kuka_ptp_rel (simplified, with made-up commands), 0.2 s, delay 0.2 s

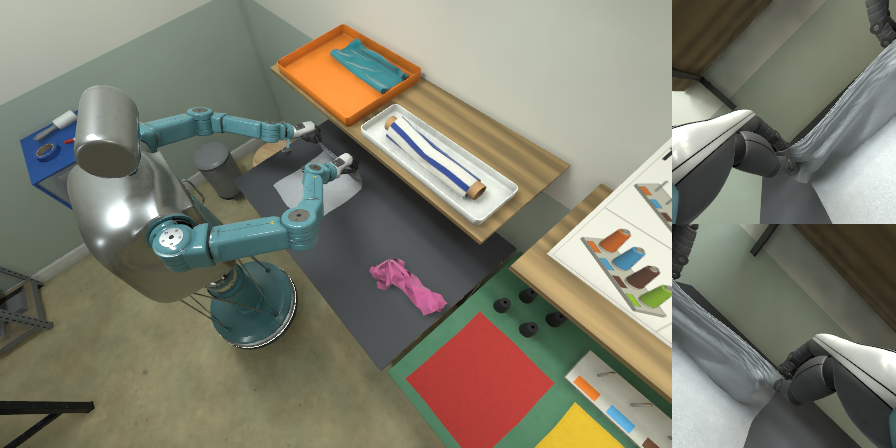R joints 87 28 -106 84 15 -48 93, 665 -122 113, 38 4 -93, 92 8 38, 0, tips 15 47 121, 22 52 124, 4 52 123. L joints 67 26 -77 82 9 -53 71, 665 109 106, 38 -4 -93, -92 8 -38, 0, tips 14 -43 124, 22 -54 126, 4 -48 125. Torso joints 302. Base. Camera 250 -797 1073, 20 47 -86, 80 -59 -13

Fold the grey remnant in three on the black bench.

R: PTP_REL {A1 -1.18, A2 1.33, A3 0.19, A4 3.40, A5 -2.42, A6 -2.41, A7 1.20}
L: PTP_REL {A1 -1.46, A2 0.94, A3 0.13, A4 2.99, A5 -1.69, A6 -1.88, A7 1.16}
